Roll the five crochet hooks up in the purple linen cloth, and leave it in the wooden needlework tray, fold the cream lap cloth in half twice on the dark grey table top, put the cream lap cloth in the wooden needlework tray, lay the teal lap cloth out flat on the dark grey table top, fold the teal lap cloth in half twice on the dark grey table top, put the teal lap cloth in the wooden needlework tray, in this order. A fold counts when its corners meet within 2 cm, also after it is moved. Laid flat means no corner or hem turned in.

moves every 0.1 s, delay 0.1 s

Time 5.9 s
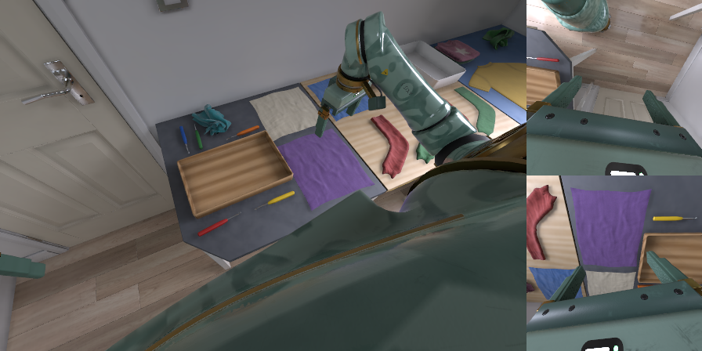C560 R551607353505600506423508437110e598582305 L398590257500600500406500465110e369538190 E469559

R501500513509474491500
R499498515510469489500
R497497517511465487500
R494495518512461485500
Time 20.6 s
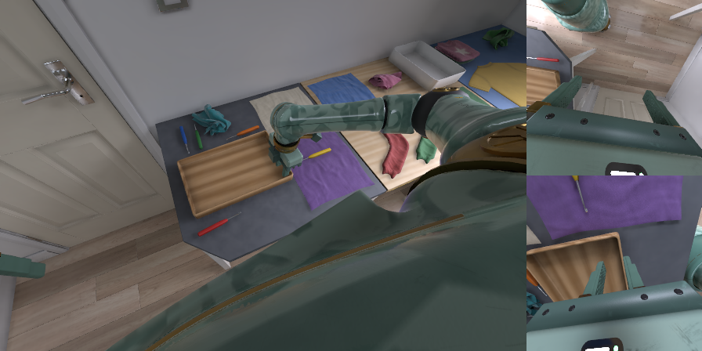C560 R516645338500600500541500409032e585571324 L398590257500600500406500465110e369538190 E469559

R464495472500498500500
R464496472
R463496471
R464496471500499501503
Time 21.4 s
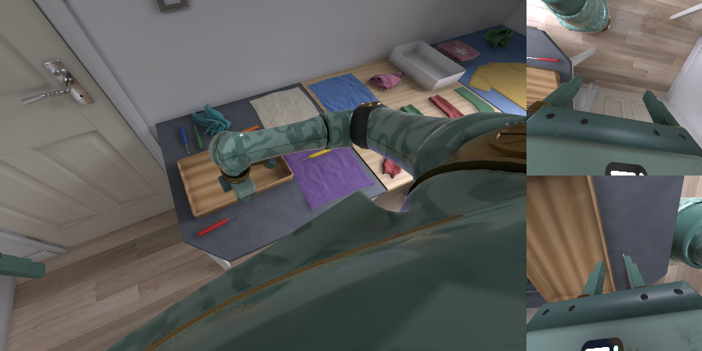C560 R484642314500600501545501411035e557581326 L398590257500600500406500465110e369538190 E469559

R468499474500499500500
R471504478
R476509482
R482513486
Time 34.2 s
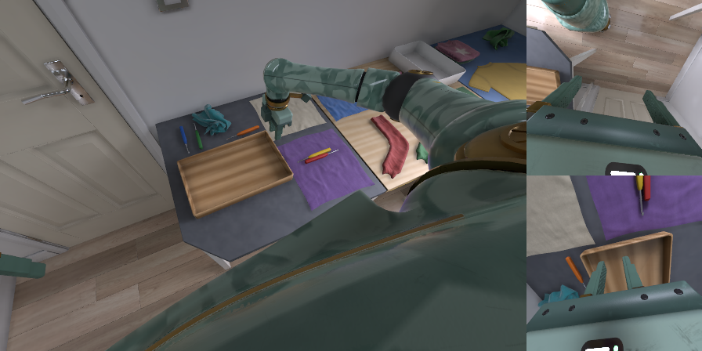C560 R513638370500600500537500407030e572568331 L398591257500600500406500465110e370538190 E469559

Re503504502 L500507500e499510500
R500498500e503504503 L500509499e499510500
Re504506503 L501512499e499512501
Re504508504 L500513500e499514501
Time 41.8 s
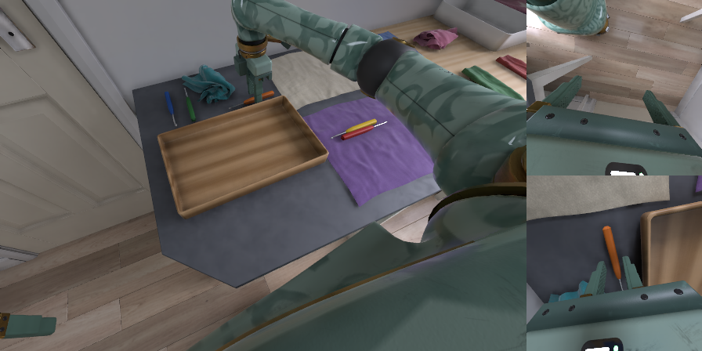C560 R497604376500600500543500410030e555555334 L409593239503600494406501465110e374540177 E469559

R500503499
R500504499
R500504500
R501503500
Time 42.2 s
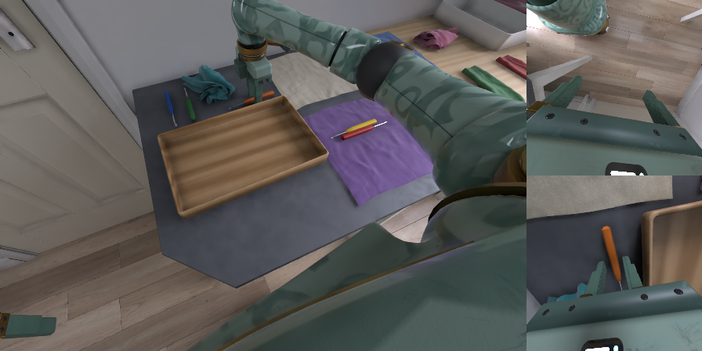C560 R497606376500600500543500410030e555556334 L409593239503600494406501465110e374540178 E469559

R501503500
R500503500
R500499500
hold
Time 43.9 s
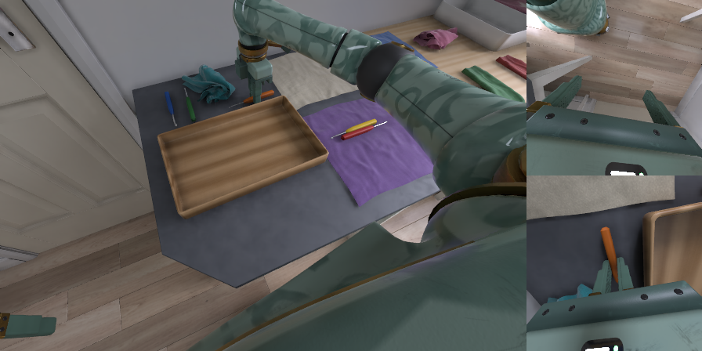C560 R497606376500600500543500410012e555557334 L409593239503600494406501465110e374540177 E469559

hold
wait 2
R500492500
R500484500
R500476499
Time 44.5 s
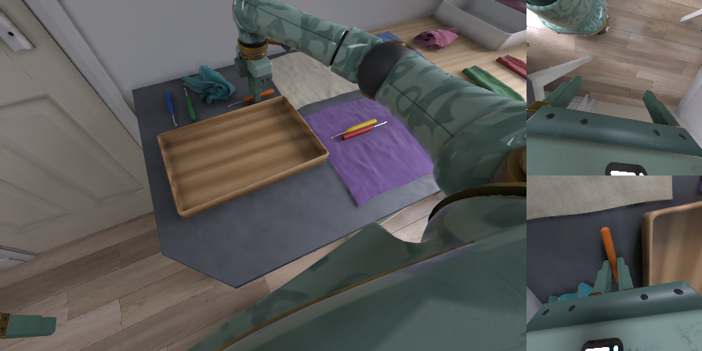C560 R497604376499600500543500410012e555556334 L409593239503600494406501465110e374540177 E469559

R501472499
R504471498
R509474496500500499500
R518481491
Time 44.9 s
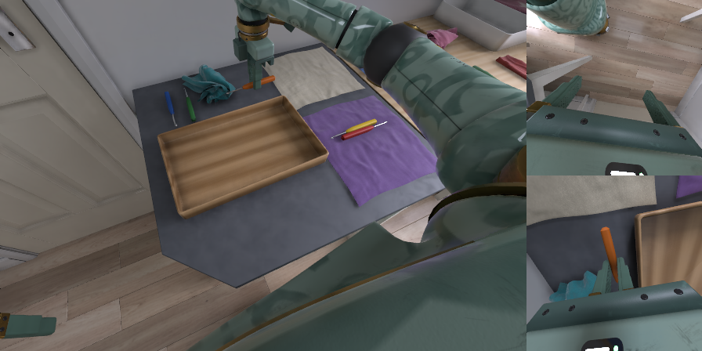C560 R498593375500600500543500410012e556550335 L409593239503600494406501465110e374540177 E469559

R527489486500500500500
R535495482500501500500
R540499480
R541500479499501500500
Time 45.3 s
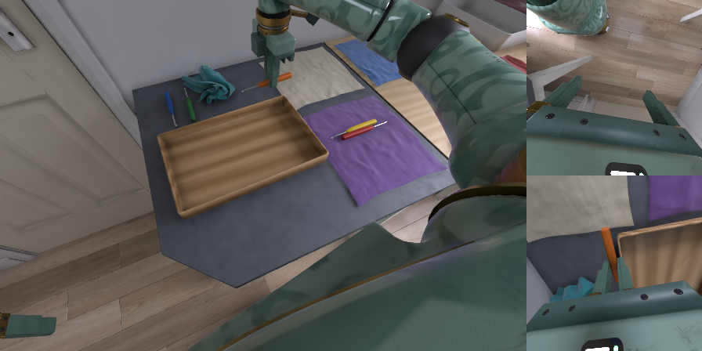C560 R510589369500600501542501409012e569547334 L409593239503600494406501465110e374540177 E469559

R541500479
R542500479499501500500
R542500480
R542501479500501500500
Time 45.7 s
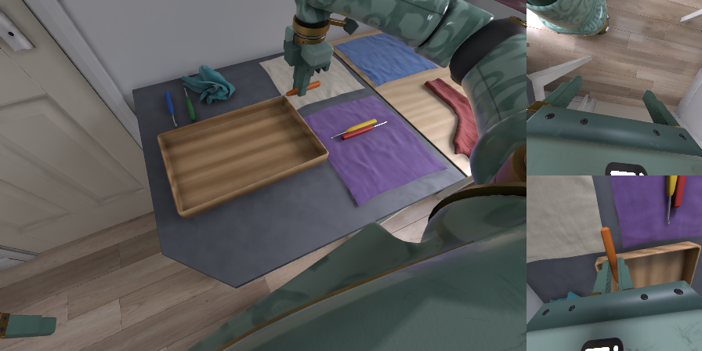C560 R528589360500600501541501409012e588546328 L409593239503600494406501465110e374540177 E469559

R541500479500501500500
R541500479499501500500
R541500479499501500500
R542500479
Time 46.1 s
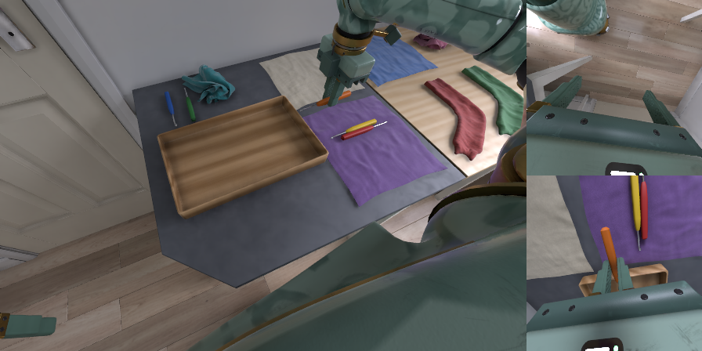C560 R545589350500600501540501408012e606542317 L409593239503600494406501465110e374540177 E469559

R541500480500501499500
R538502482
R533505484499501500500
R524510489
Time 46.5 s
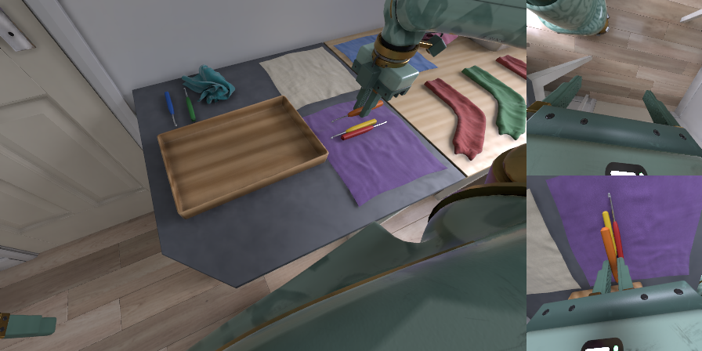C560 R561590342500600501538501408012e619533302 L409593239503600494406501465110e374540178 E469559

R517514494
R510515498
R506512499
hold
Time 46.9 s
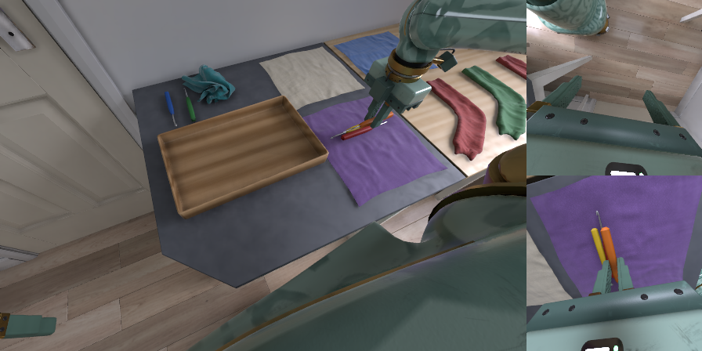C560 R568595339500600500538500407012e623529295 L409593239503600494406501465110e374540177 E469559

R501501500
R500500500
hold
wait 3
R500501500
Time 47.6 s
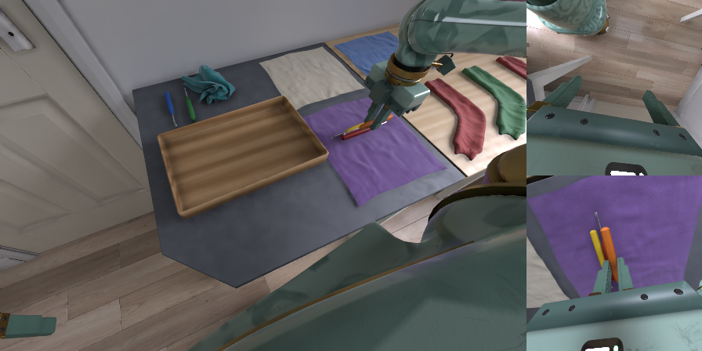C560 R568596339500600500538500407012e623529295 L409593239503600494406501465110e374540178 E469559

R500502500
R500503499
R500504499
R500504499
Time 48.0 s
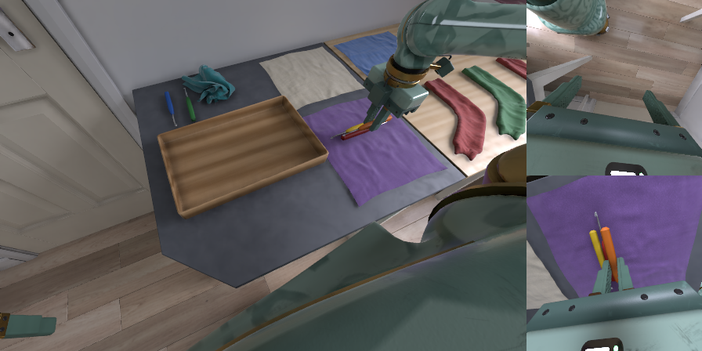C560 R568598339500600500538500407012e623529295 L409593239503600494406501465110e374540178 E469559

R500504500
R500504500
R500504500
R500504499
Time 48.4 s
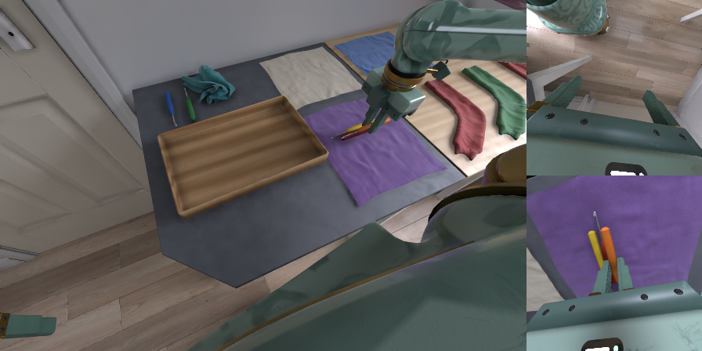C560 R568600339500600500538500407012e623529295 L409593239503600494406501465110e374540178 E469559

R500504499
R500504499
R500504500
R501504500
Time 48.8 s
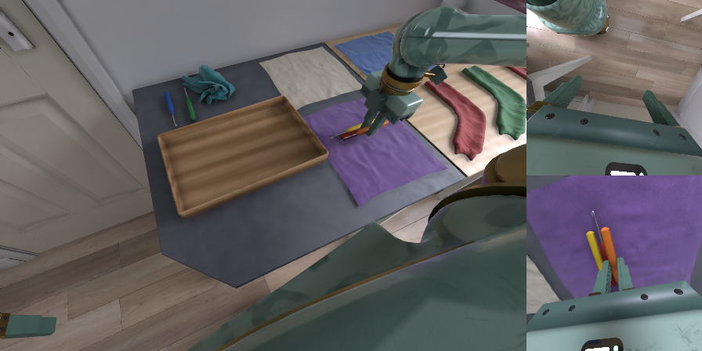C560 R568602339500600500538500407012e623529296 L409593239503600494406501465110e374540178 E469559

R501504500
R500504499
R500504499
R500503499
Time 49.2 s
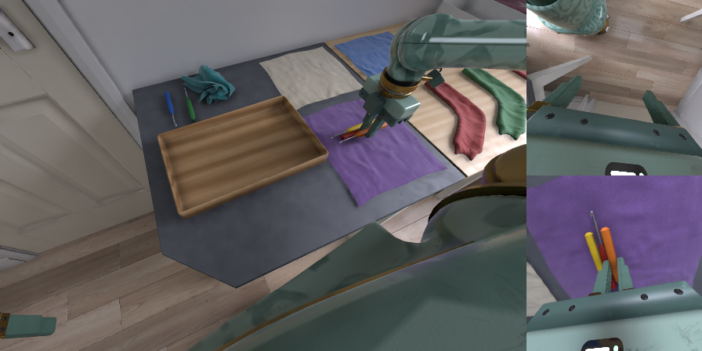C560 R568603339500600500538500407012e623530296 L409593239503600494406501465110e374540178 E469559

R500499500
hold
hold
hold
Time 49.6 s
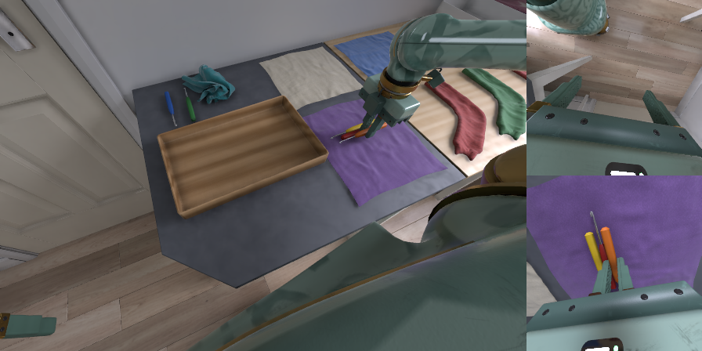C560 R568603339500600500538500407012e623530296 L409593239503600494406501465110e374540177 E469559

hold
hold
R500499500500500500510
R501499500501500500509
hold
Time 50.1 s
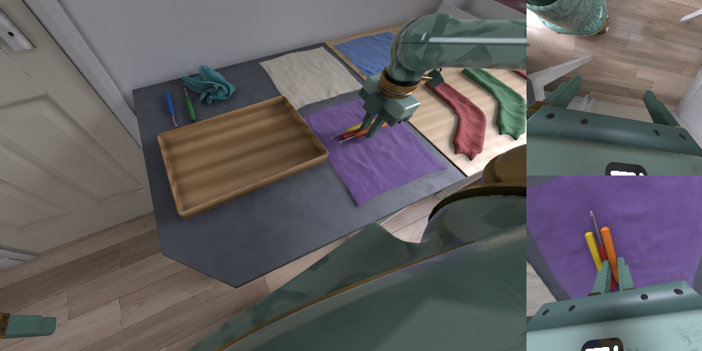C560 R568603339500600500538500407023e623530296 L409593239503600494406501465110e374540178 E469559

R500499499
hold
hold
hold
R500493500499501500500
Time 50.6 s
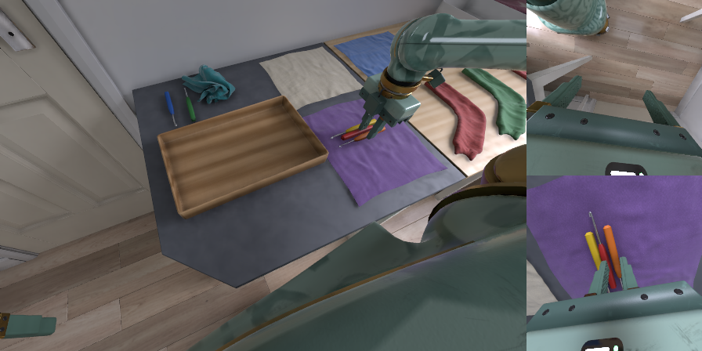C560 R568603339500600501538501407021e623529296 L409593239503600494406501465110e374540178 E469559

R500486500
R500480500500502500500
R498477499500503500500
R492478500500505500500
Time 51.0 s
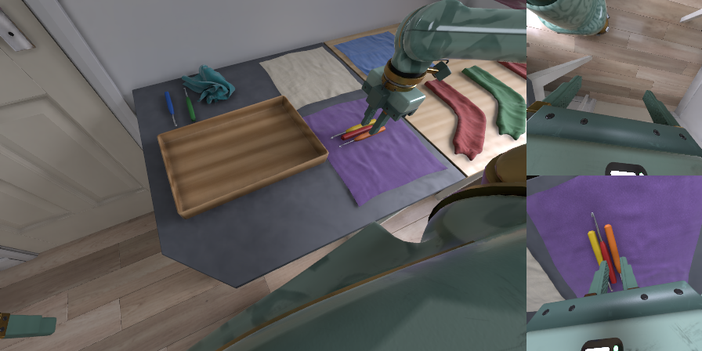C560 R568597339500600500536500407021e623528295 L409593239503600494406501465110e374540178 E469559

R485481502500508501500
R475486504501512502500
R467490506502514502503
R461492506502516502500
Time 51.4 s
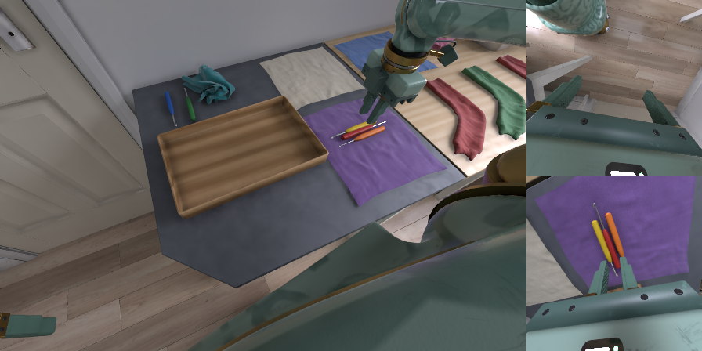C560 R561590340499600501525501403021e621530299 L409593239503600494406501465110e374540178 E469559

R460493506502517502500
R459493506502517503500
R460493506502517503500
R460493506502517503500
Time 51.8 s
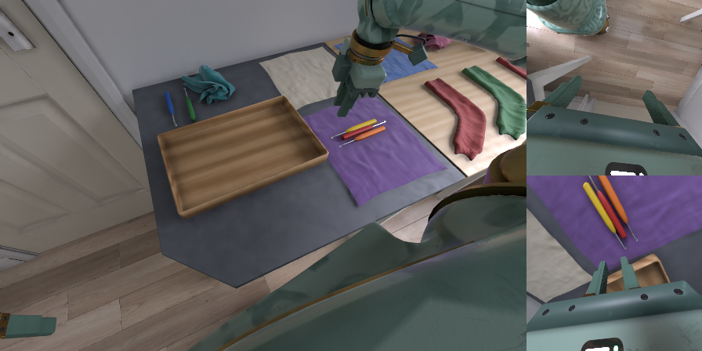C560 R544587343497600504501504400024e612540312 L409593239503600494406501465110e374540178 E469559

R460494506502517503500
R460493506502517502503
R460493507502517502500
R460493507502517503500
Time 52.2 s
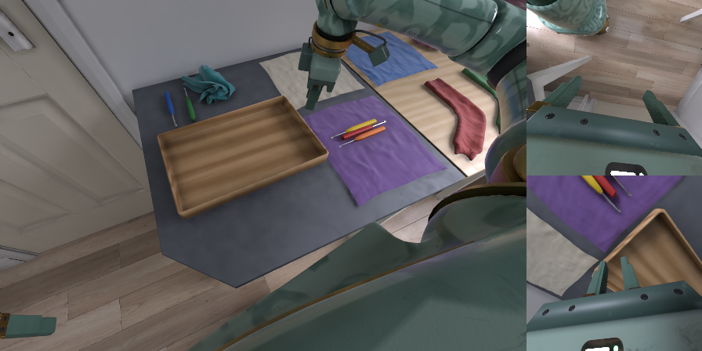C560 R527584347496600508476507403028e597545323 L409593239503600494406501465110e374540178 E469559

R460494506502517503500
R459496507502517504500
R457498508502516504500
R457500509502516504500
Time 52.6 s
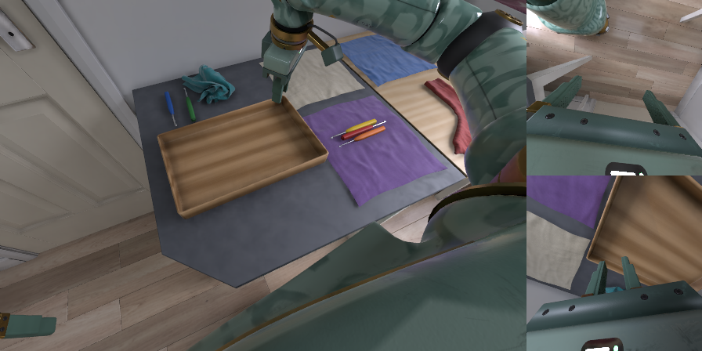C560 R510582350495599512452508413027e581545331 L409593239503600494406501465110e374540178 E469559

R457501509502516504500
R456501510501516505500
R456501510501516505500
R456502510502516505500
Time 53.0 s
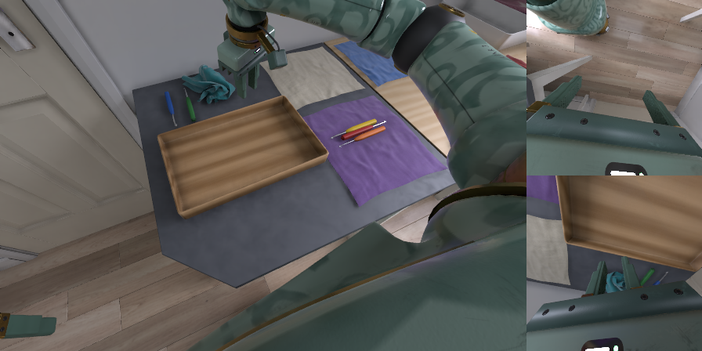C560 R491583355493599516432507427027e564545336 L409593239503600494406501465110e374540178 E469559

R456502510502516505500
R456501510502516505500
R457502510502516505500
R459504509501515505500
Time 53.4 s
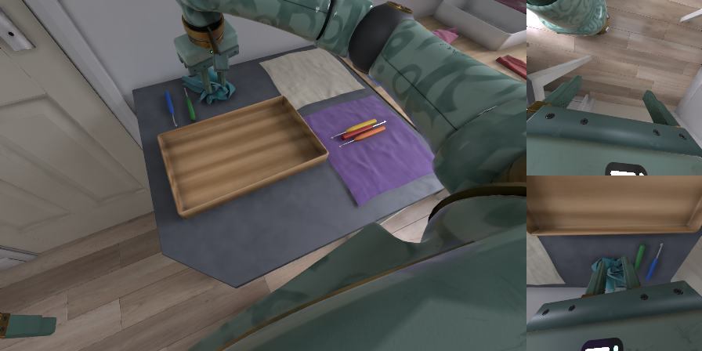C560 R472583360492598520416504446027e545544336 L409593239503600494406501465110e374540178 E469559

R462506509501513504500
R472510509502510503500
R481514508501506503500
R489516506501503502500
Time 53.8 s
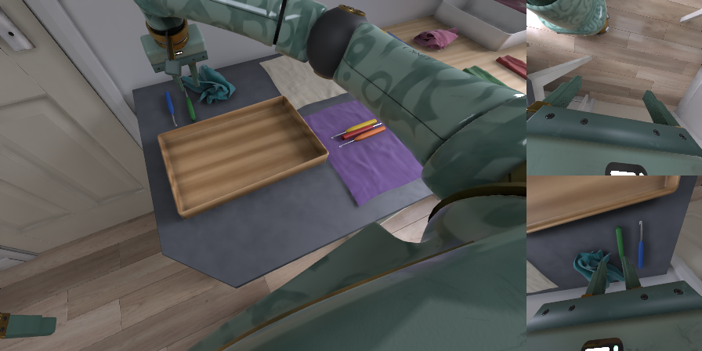C560 R455587365492597523406500465027e527545331 L409593239503600494406501465110e374540178 E469559

R495514505
R498509503
hold
hold
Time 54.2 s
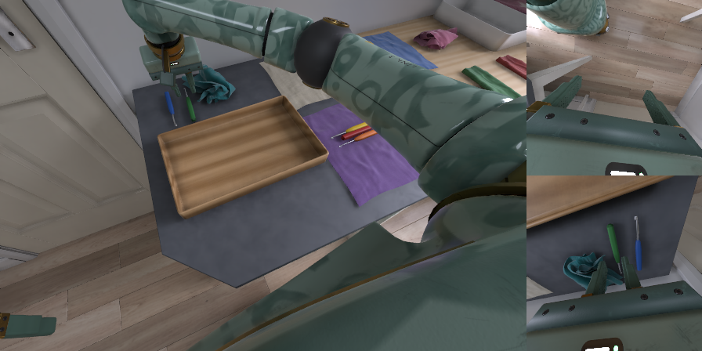C560 R453592367491597524406500466027e525547330 L409593239503600494406501465110e374540177 E469559

hold
R501503499
R500508499
R500512500
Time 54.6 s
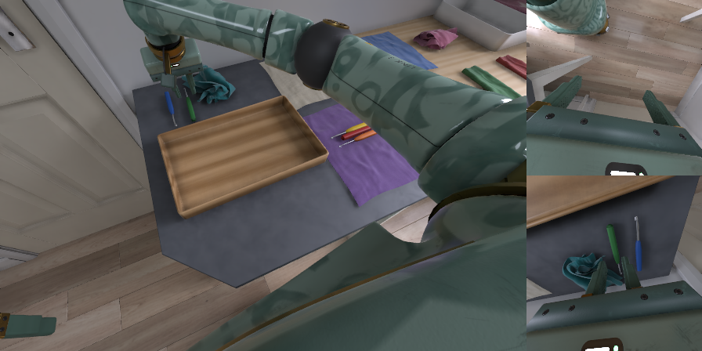C560 R453593367491597524406499466027e525547330 L409593239503600494406501465110e374540177 E469559

R500514500
R500516500500501501500
R500515500
R500513500
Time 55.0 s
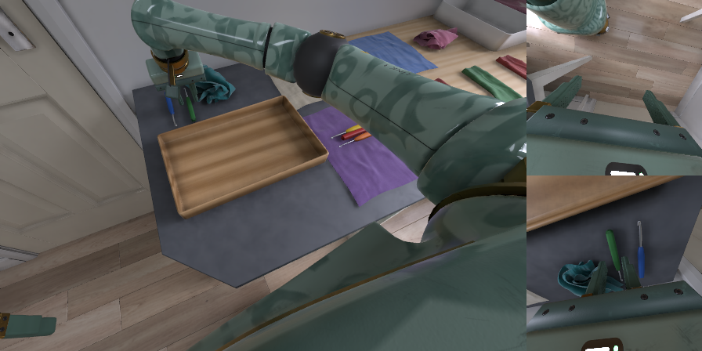C560 R452599367490597524406499467027e525550330 L409593239503600494406501465110e374540177 E469559

R500510499
R500505499
hold
hold
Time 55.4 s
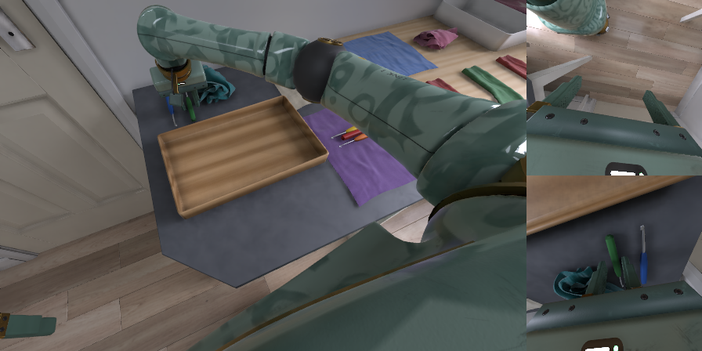C560 R452603367490597524406499467027e525553329 L409593239503600494406501465110e374540177 E469559

hold
R500500500
R500501500
R500502499
R500503499
R500503500
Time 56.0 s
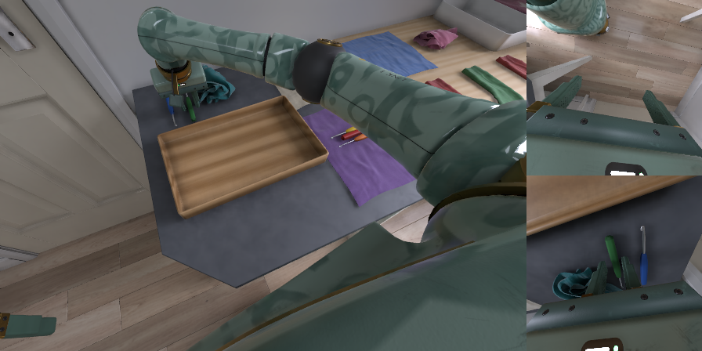C560 R452604367490597524406499467027e525553329 L409593239503600494406501465110e374540177 E469559

R500503500
R500503500
R501503500
R501503500
